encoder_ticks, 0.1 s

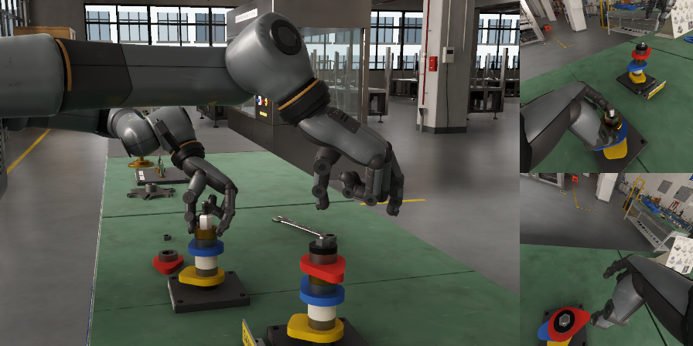R joints 51 102 -47 108 77 -63 75, 599 -452 239, 13 22 -97, 77 -64 -4, 48, tips 17 2 123, 27 90 125, 6 43 75, -13 40 67. L joints 70 44 -72 120 54 -56 86, 481 -125 125, -26 -41 -87, -93 37 10, 21, tips 16 -19 123, 25 -66 125, 6 -45 63, -14 -43 57. Torso joints 627. Base. Camera 274 -1059 415, 30 93 -20, 95 -31 0
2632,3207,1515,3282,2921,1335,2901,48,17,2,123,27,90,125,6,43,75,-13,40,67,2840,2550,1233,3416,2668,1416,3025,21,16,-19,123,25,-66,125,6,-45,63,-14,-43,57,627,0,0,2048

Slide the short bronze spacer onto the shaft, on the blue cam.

2633,3207,1515,3282,2921,1334,2901,48,17,3,123,28,90,125,6,43,75,-13,40,67,2840,2552,1235,3417,2671,1415,3024,6,18,-25,122,25,-59,123,6,-45,63,-13,-43,57,627,0,0,2048
